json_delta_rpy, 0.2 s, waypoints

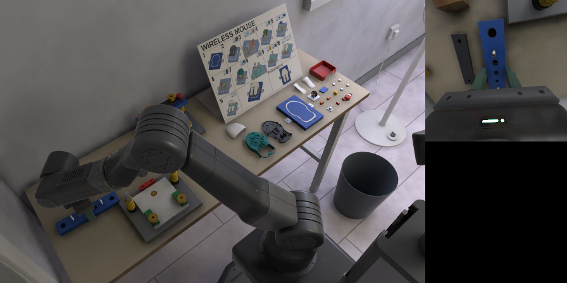R 509 407 20, 0 0 -100, -100 6 0, 42. Base. Camera -125 396 945, 51 -38 -77, -62 -79 -2

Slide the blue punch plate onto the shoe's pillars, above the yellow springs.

{"arm": {"position": {"x": 0.4, "y": 0.2, "z": 7.8}, "rotation": {"roll": -0.1, "pitch": 0.1, "yaw": 0.1}, "grip": 0.29}, "base": {"forward": 0.1, "left": -0.1, "turn_left": 0.0}}
